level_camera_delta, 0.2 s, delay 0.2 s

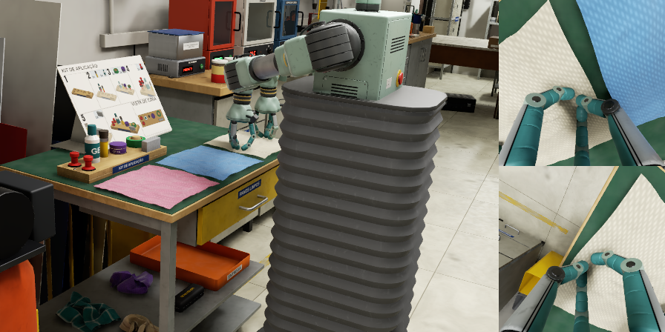R 100 567 2147, 3 100 6, -48 7 -88, 14, tips 0 3 145, 21 12 144, -15 8 144. L -5 566 1959, -3 100 -6, -47 -7 -88, 12, tips 0 -2 144, 18 -11 145, -16 -9 144. Base. Camera 1382, 2 31 95, 100 -6 0

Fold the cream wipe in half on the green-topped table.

R500502499500500500502t500497502i507504502m502499502 L499501499500500500493t500502503i497502502m501501502 B500500500
